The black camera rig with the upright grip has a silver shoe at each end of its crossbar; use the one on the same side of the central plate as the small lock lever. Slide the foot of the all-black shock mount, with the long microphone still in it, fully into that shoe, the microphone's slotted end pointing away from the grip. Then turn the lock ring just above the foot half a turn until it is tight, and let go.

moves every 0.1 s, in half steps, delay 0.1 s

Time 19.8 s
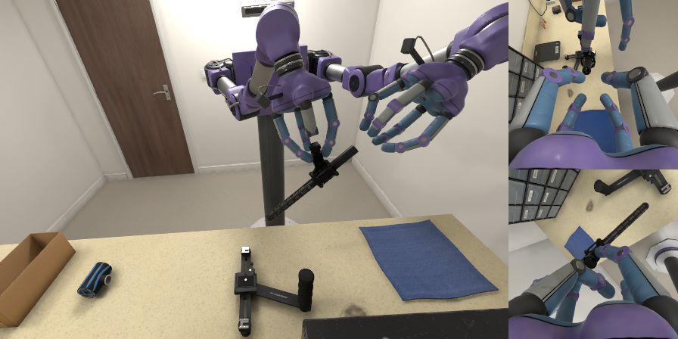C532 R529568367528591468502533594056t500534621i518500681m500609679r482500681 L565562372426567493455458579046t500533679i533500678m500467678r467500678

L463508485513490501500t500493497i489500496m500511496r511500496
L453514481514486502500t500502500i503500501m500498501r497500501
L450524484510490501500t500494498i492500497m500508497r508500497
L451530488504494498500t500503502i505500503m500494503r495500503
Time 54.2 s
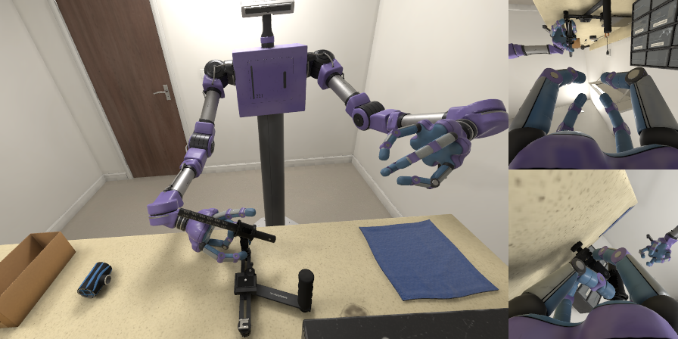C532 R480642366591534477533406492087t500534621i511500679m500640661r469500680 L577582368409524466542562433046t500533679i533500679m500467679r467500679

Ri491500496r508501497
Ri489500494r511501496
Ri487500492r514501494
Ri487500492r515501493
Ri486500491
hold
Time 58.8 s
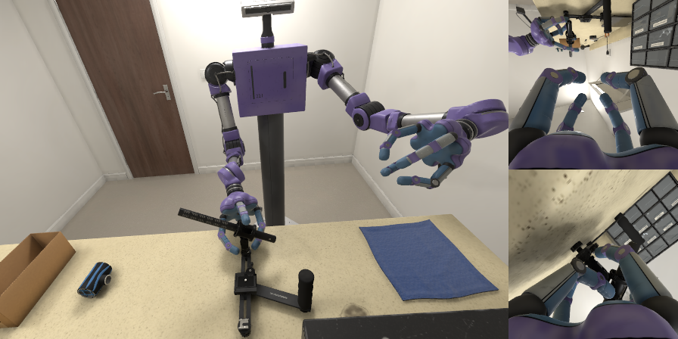C532 R483642366525534410509406467087t500534622i517500679m500640661r463500679 L577582368409524466542562433046t500533679i533500679m500467679r467500679

R493500499500462500500
R492498500500462500500
R492500500501462499500
R493500499501462499500
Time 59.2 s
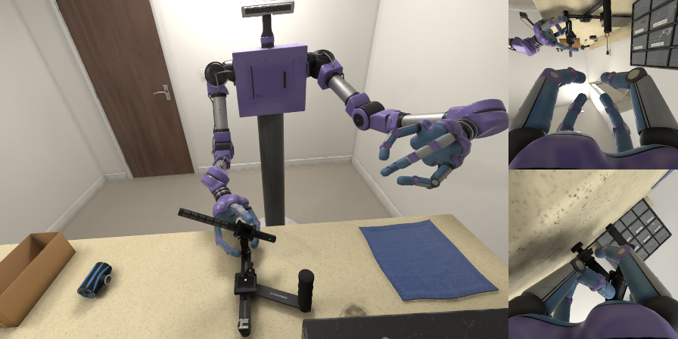C532 R483643366547535419518406470087t500534621i517500679m500640661r463500679 L577582368409524466542562433046t500533679i533500679m500467679r467500679

R493500499500460500500
R491498498499460499500
R491498498499462499500
R491500498500462500500
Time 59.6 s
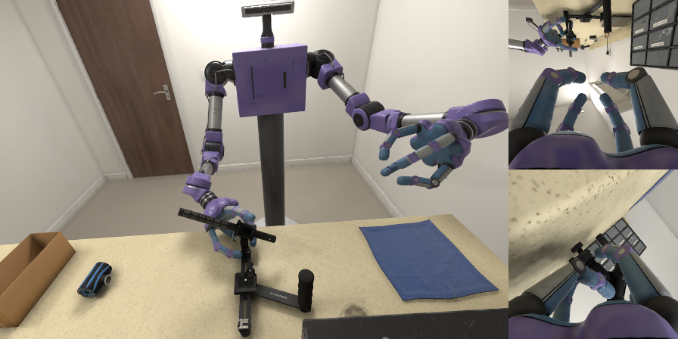C532 R482643366567534434525406476087t500534621i517500679m500640661r463500679 L577582368409524466542562433046t500533679i533500679m500467679r467500679

R493500496503462500500
R493498496501462499500
R494498495500462500500
R494500495500462500500
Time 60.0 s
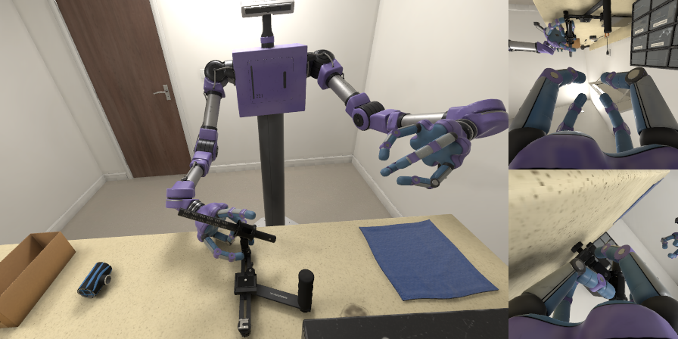C532 R481643366582534455530406484087t500534622i517500679m500640661r463500679 L577582368409524466542562433046t500533679i533500679m500467679r467500679

R496498496501468501500
R497498497501476501500
R499498499500486500500
hold
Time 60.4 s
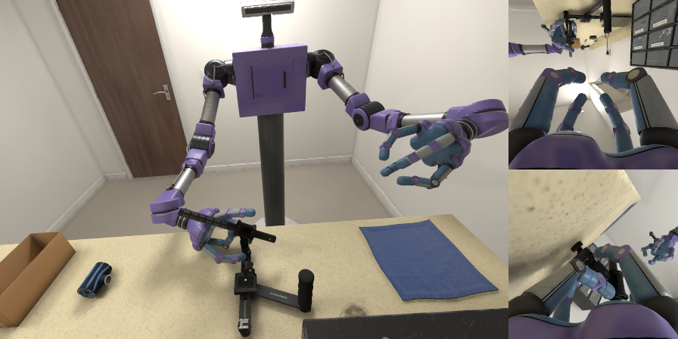C532 R480642366591534475533406491087t500534621i517500679m500640661r463500679 L577582368409524466542562433046t500533679i533500679m500467679r467500679

hold
hold
Ri493500499r507500501
hold
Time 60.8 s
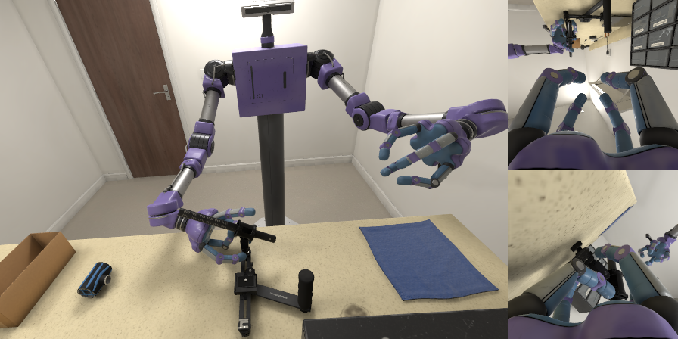C532 R480642366591534477533406492087t500534622i517500679m500640661r463500679 L577582368409524466542562433046t500533679i533500679m500467679r467500679

Ri493500499r509500500
Ri495500499r506500499
Ri493500498r505500499
Ri490500496r507500497
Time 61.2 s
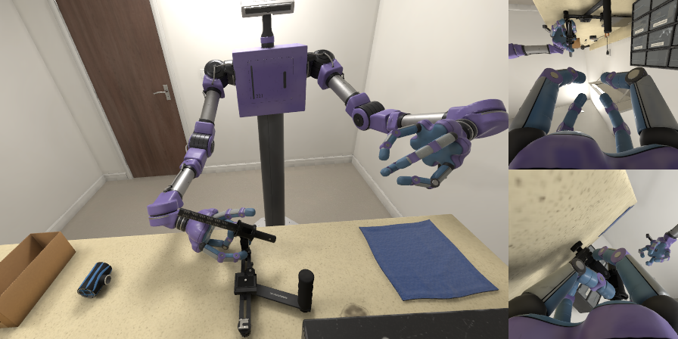C532 R480642366591534477533406492087t500534621i511500679m500640661r470500680 L577582368409524466542562433046t500533679i533500679m500467679r467500679

Ri488500495r510499496
R500500500i487500492r512499494
Rr513499494
Ri489499493r515500493
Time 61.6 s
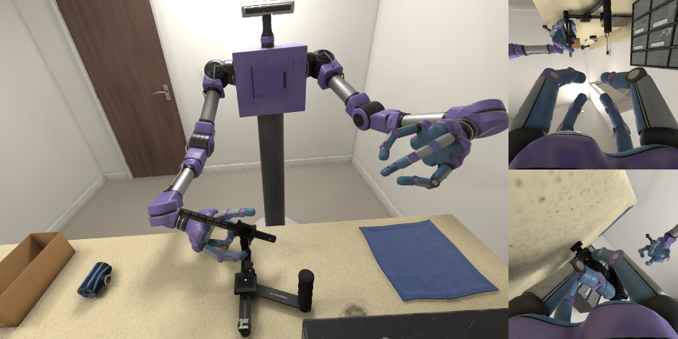C532 R480642366591534477533406492087t500534622i510500680m500640661r470500680 L577582368409524466542562433046t500533679i533500679m500467679r467500679

Ri489499493
hold
R500500500500502500500
R501502501501510501500
R503502503501518501500
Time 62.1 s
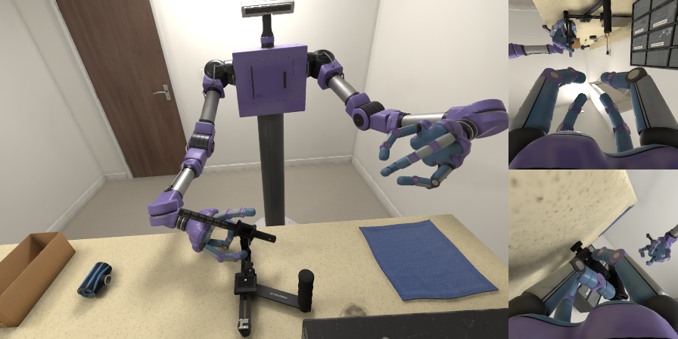C532 R480642366591534476533406491087t500534622i510500679m500640661r471500679 L577582368409524466542562433046t500533679i533500679m500467679r467500679

R504502504500526500500
R504502504500534500500
R506502505500538500500
R506502505499538499500
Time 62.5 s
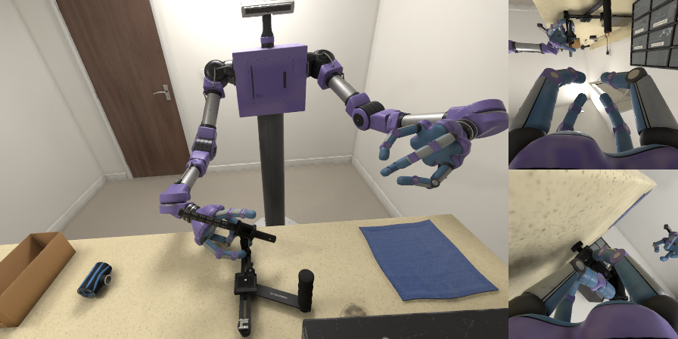C532 R481642366583535458531406484087t500534621i511500679m500640661r472500679 L577582368409524466542562433046t500533679i533500679m500467679r467500679

R507502504499536499500
R507502504499536499500
R507502504500538500500
R507502504500538500500
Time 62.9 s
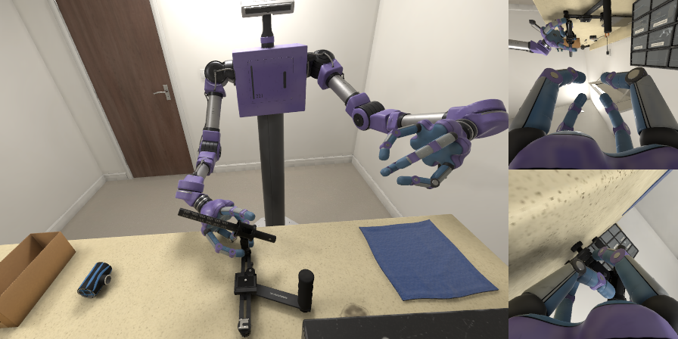C532 R482642366570534437525406477087t500534622i511500679m500640661r471501679 L577582368409524466542562433046t500533679i533500679m500467679r467500679

R509502502500538500500
R509502502500538500500
R509502502500538500500
R508502500500538500500
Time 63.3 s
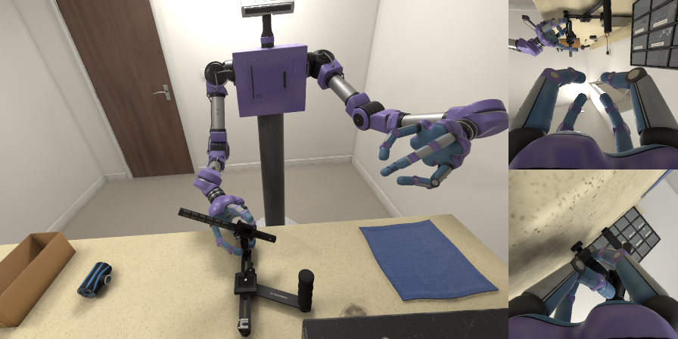C532 R482642366550535421518406470087t500534621i511500679m500640661r471501679 L577582368409524466542562433046t500533679i533500679m500467679r467500679

R508502500499538501500
R508500500499536501500
R506500500500532500500
R504500498500526500500
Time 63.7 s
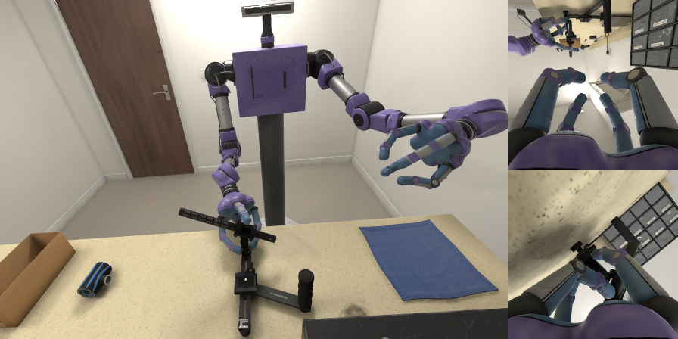C532 R483642366528534410510406467087t500534622i510500679m500640661r471500679 L577582368409524466542562433046t500533679i533500679m500467679r467500679

R503500500
hold
R500500500500502500500
hold
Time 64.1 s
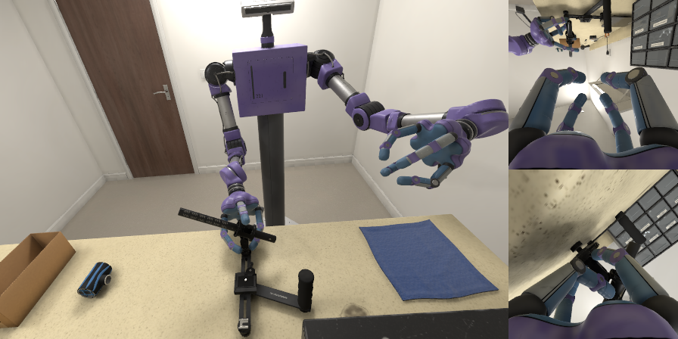C532 R483642366521534408507406467087t500534621i510499678m500640661r471500680 L577582368409524466542562433046t500533679i533500679m500467679r467500679

hold
Ri507500501r493500500
Rr493500499
Ri507500501r493500499
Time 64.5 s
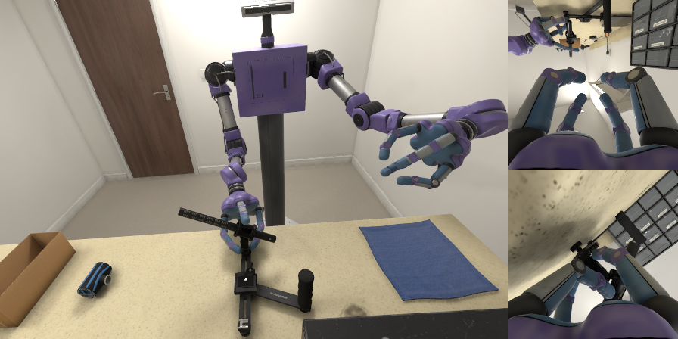C532 R483642366520534408507406467087t500534621i512499678m500640661r468500679 L577582368409524466542562433046t500533679i533500679m500467679r467500679

Ri507500500r495500500
Ri503501500r498500500
Ri501501500
Ri499501500
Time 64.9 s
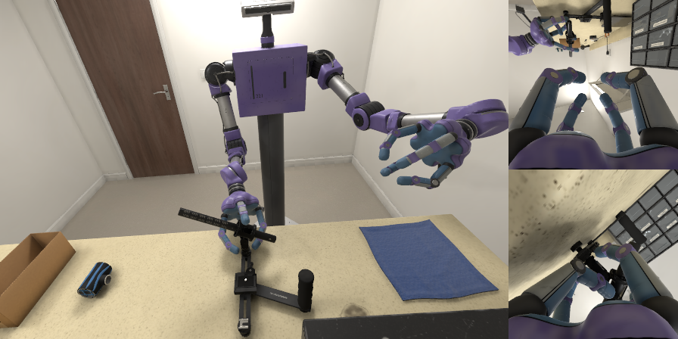C532 R483642366520534408507406467087t500534622i519499679m500640661r463500679 L577582368409524466542562433046t500533679i533500679m500467679r467500679

hold
Ri499500500
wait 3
R499500501500490500500
R496502502500480500500
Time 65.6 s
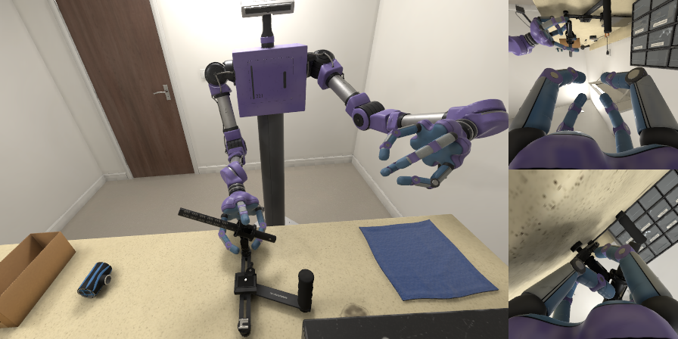C532 R483642366520534408507406467087t500534622i517500679m500640661r463500679 L577582368409524466542562433046t500533679i533500679m500467679r467500679

R493502502500472500500
R494502500500466500500
R493500499500462500500
R490498499500460500500
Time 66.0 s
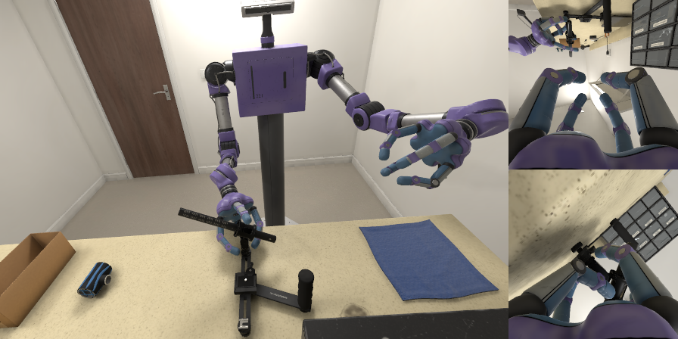C532 R483643366536534413513406468087t500534621i517500679m500640661r463500679 L577582368409524466542562433046t500533679i533500679m500467679r467500679

R492498500500464500500
R494498500499472499500
R497498500499484499500
hold
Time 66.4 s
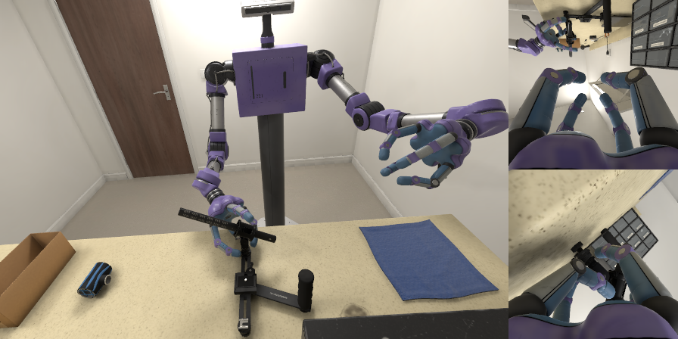C532 R482642366556534424520406473087t500534622i517500679m500640661r463500679 L577582368409524466542562433046t500533679i533500679m500467679r467500679

hold
hold
Ri493500499r507500501
hold
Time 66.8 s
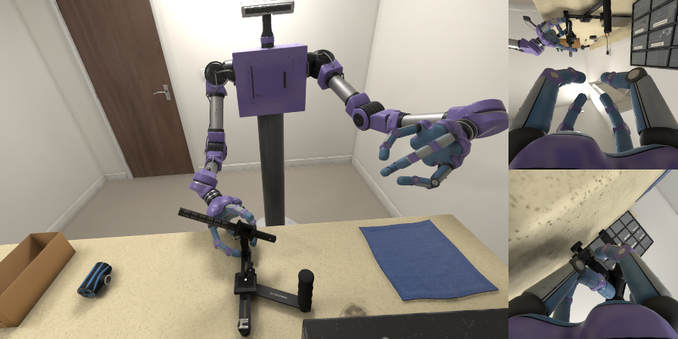C532 R482642366558534426521406474087t500534621i517500679m500640661r463500679 L577582368409524466542562433046t500533679i533500679m500467679r467500679

Ri493500499r508500500
Ri495500499r506500499
Ri495500499r507500498
R500500500i492500497r510499496
Ri491500497r513499495
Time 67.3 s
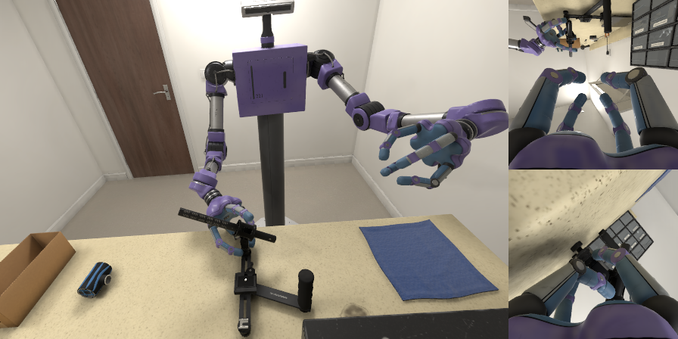C532 R482642366558534426521406474087t500534621i511500679m500640661r470500680 L577582368409524466542562433046t500533679i533500679m500467679r467500679

Ri490501496r514498494
Ri488501493r515498493
hold
Ri489501493
hold
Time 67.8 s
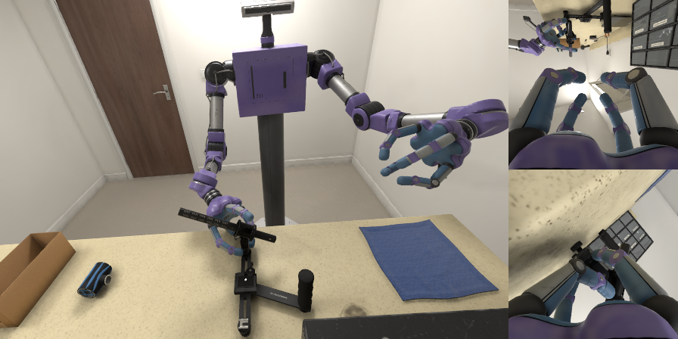C532 R482642366558534426521406474087t500534622i510500679m500640661r470500680 L577582368409524466542562433046t500533679i533500679m500467679r467500679

hold
R503502500501510501500
R506502500501520501500
R507502501501530499500
R507502501501536499500
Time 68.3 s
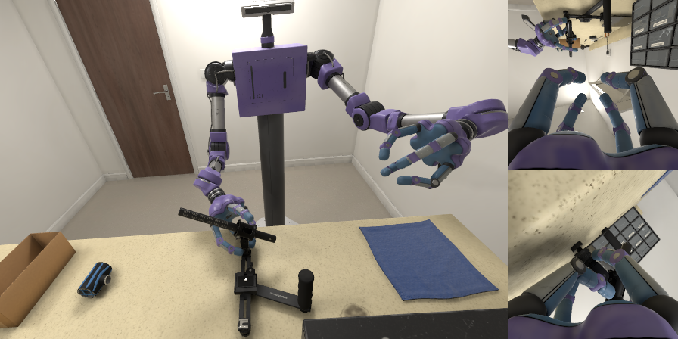C532 R482642366551534421519406471087t500534621i510500679m500640661r471500680 L577582368409524466542562433046t500533679i533500679m500467679r467500679

R508502500500538500500
R507500498499538501500
R506500500499534501500
R504498498500528500500
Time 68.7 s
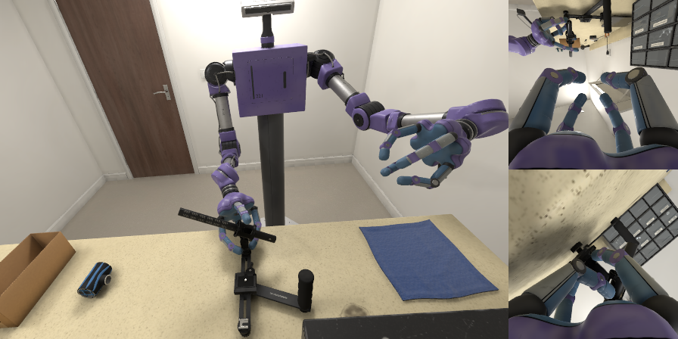C532 R483642366529534411510406468087t500534621i509500678m500640661r470501680 L577582368409524466542562433046t500533679i533500679m500467679r467500679

R501498499500516500500
hold
hold
R501500499500502500500i507500501r493500500
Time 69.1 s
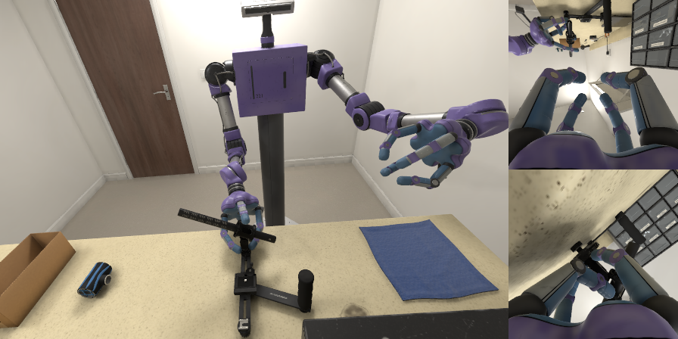C532 R483642366521534408507406467087t500534622i509499678m500640661r470500680 L577582368409524466542562433046t500533679i533500679m500467679r467500679

Rr493500499
Ri507500501r493500499
Ri507500501r495500500
Ri503501500r499500500
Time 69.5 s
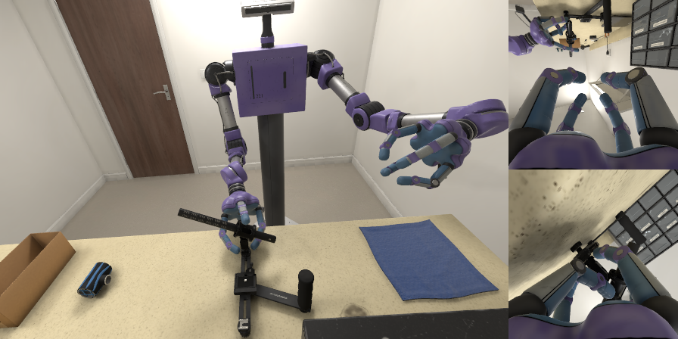C532 R483642366520534408507406467087t500534621i515499678m500640661r463500679 L577582368409524466542562433046t500533679i533500679m500467679r467500679

hold
hold
hold
hold
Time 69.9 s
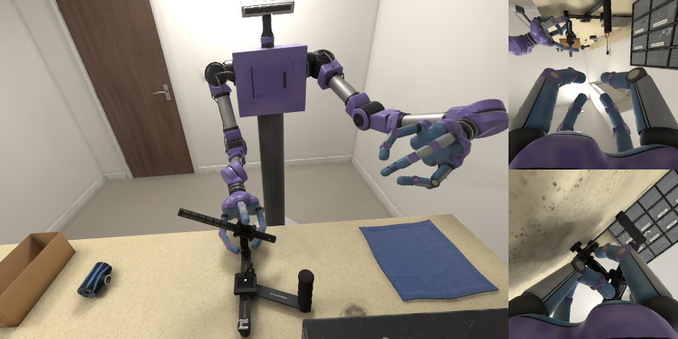C532 R483642366520534408507406467087t500534622i517500678m500640661r462500679 L577582368409524466542562433046t500533679i533500679m500467679r467500679

R496498507
R492494517500498500500
R489486533500496500500
R484478547500494500500
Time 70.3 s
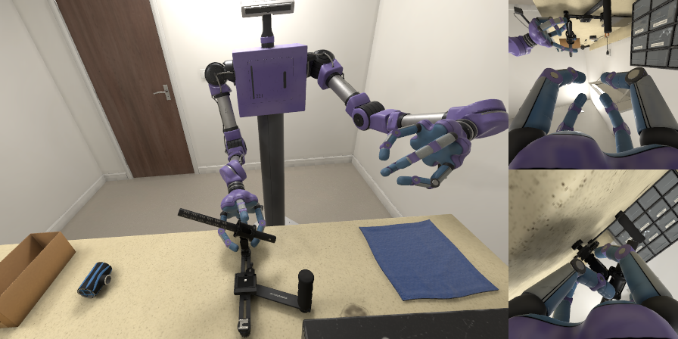C532 R482641368521534408507406467087t500534621i517500678m500640661r463500679 L577582368409524466542562433046t500533679i533500679m500467679r467500679

R480464563500494500500
R477454572500492500500
R479452570
R481456559500496500500
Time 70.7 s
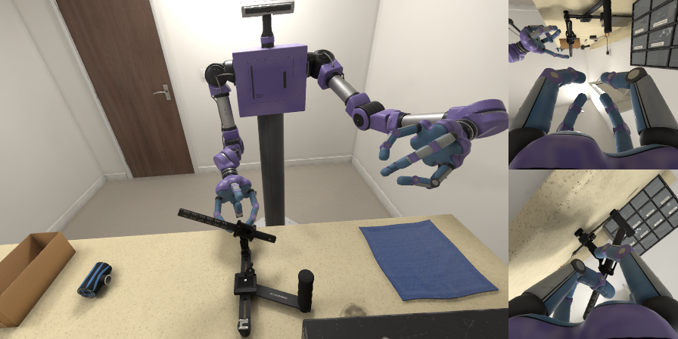C532 R478633382525534409509406467087t500534622i517500678m500640661r463500679 L577582368409524466542562433046t500533679i533500679m500467679r467500679

R489466541500496500500
R493476526
R496488513
hold
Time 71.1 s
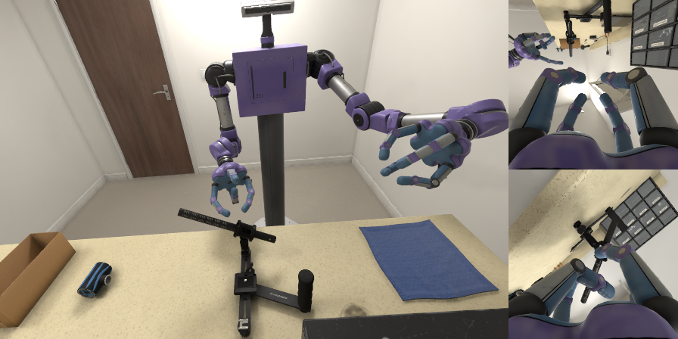C532 R476627390526534410509406467087t500534621i517500678m500640661r463500679 L577582368409524466542562433046t500533679i533500679m500467679r467500679

hold
hold
hold
hold
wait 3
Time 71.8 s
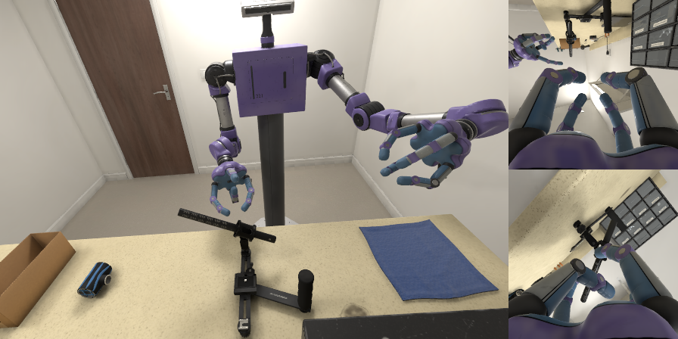C532 R476627390526534410509406467087t500534621i517500678m500640661r463500679 L577582368409524466542562433046t500533679i533500679m500467679r467500679

hold
hold
hold
hold
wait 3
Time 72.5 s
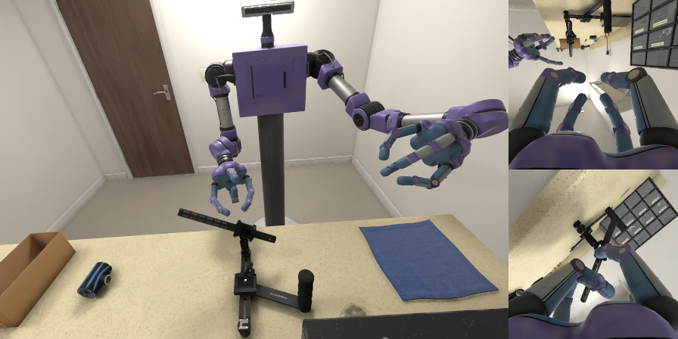C532 R476627390526534410509406467087t500534621i517500678m500640661r463500679 L577582368409524466542562433046t500533679i533500679m500467679r467500679

hold
hold
hold
hold
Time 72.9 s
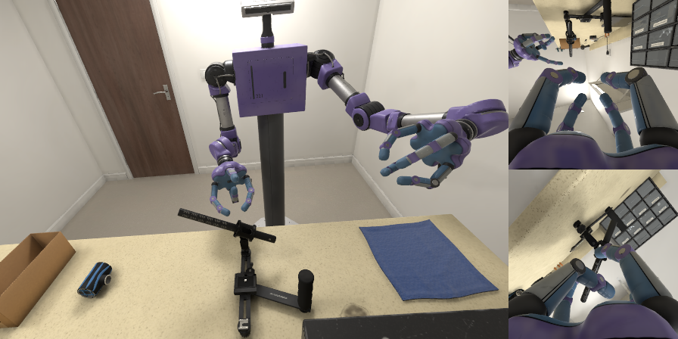C532 R476627390526534410509406467087t500534622i517500678m500640661r463500679 L577582368409524466542562433046t500533679i533500679m500467679r467500679

done
